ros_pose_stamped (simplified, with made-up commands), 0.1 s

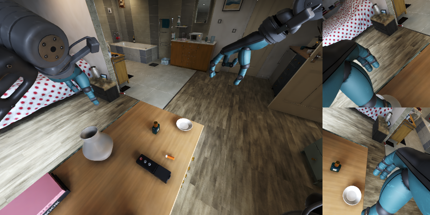R 383 -445 420, -1 2 -100, 100 7 -1, 70, tips 15 5 125, 24 89 126, 6 91 125, -10 40 66. L 621 -43 375, 4 -16 -99, -100 -7 -3, 71, tips 15 -5 125, 24 -90 126, 6 -91 125, -10 -40 66. Base. Camera 228 -51 585, 61 -45 -65, -60 -80 0
right_pose: {position: {x: 0.3831, y: -0.4449, z: 0.4205}, orientation: {x: -0.681, y: -0.732, z: -0.003, w: 0.010}}
right_gripper: {position: 0.0701}
right_thumb: {thumb_x: 0.0152, thumb_y: 0.0050, thumb_z: 0.1246}
right_index: {index_x: 0.0238, index_y: 0.0893, index_z: 0.1255}
right_middle: {middle_x: 0.0060, middle_y: 0.0908, middle_z: 0.1253}
right_ring: {ring_x: -0.0095, ring_y: 0.0402, ring_z: 0.0659}
left_pose: {position: {x: 0.6208, y: -0.0427, z: 0.3745}, orientation: {x: 0.727, y: -0.682, z: 0.067, w: 0.044}}
left_gripper: {position: 0.0706}
left_thumb: {thumb_x: 0.0153, thumb_y: -0.0048, thumb_z: 0.1246}
left_index: {index_x: 0.0238, index_y: -0.0899, index_z: 0.1257}
left_middle: {middle_x: 0.0060, middle_y: -0.0909, middle_z: 0.1253}
left_ring: {ring_x: -0.0098, ring_y: -0.0398, ring_z: 0.0658}
base: {forward: 0.0000, left: 0.0000, turn_left: 0.000}

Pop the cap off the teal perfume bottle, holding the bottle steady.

right_pose: {position: {x: 0.4217, y: -0.4199, z: 0.3855}, orientation: {x: -0.665, y: -0.747, z: -0.007, w: 0.010}}
right_gripper: {position: 0.0716}
right_thumb: {thumb_x: 0.0152, thumb_y: 0.0032, thumb_z: 0.1243}
right_index: {index_x: 0.0240, index_y: 0.0896, index_z: 0.1254}
right_middle: {middle_x: 0.0060, middle_y: 0.0899, middle_z: 0.1253}
right_ring: {ring_x: -0.0093, ring_y: 0.0402, ring_z: 0.0661}
left_pose: {position: {x: 0.6119, y: -0.0686, z: 0.3329}, orientation: {x: 0.738, y: -0.662, z: 0.111, w: 0.072}}
left_gripper: {position: 0.0724}
left_thumb: {thumb_x: 0.0152, thumb_y: -0.0030, thumb_z: 0.1243}
left_index: {index_x: 0.0240, index_y: -0.0904, index_z: 0.1255}
left_middle: {middle_x: 0.0060, middle_y: -0.0904, middle_z: 0.1253}
left_ring: {ring_x: -0.0098, ring_y: -0.0395, ring_z: 0.0659}
base: {forward: -0.0001, left: 0.0000, turn_left: 0.000}
